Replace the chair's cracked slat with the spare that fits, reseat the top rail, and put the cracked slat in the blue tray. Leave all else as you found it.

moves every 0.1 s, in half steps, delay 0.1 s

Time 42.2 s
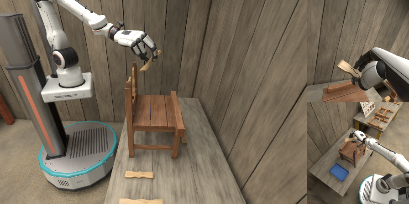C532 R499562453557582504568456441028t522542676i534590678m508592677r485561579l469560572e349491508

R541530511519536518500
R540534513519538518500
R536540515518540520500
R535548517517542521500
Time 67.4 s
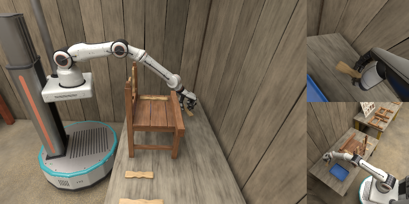C532 R572677514505600494596497527028t521539677i534588678m509589678r486560580l469559572e451561502

R455454498474484484500
R450450499470480484500
R443452497467478481500
R437454495464474478500
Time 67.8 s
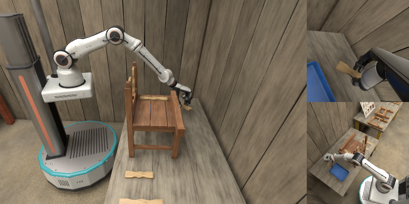C532 R564667513520595476591491540028t521539677i534588678m509589678r486560580l469559572e445543505

R431454491461470475500
R429454494460464474500
R426456494455460473500
R420458495456458472500
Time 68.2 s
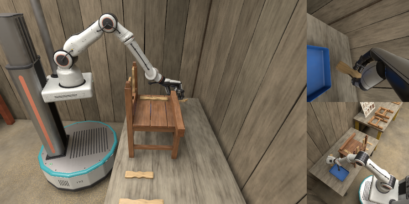C532 R551656511547578458576488564028t521539677i534588678m509589678r486560580l469559572e436527507

R420462495456458472500
R417462493457458470500
R414462494461456468500
R410460493467454467500
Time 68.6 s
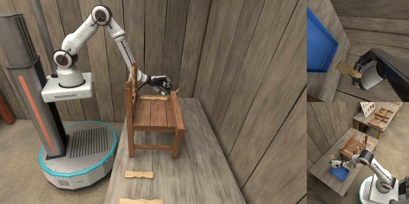C532 R535645510576549458550497587028t521539677i534588678m509589678r486560580l469559572e428517505

R406458491472456466500
R400454489478458465500
R393452489485458462500
R388448485494460464500
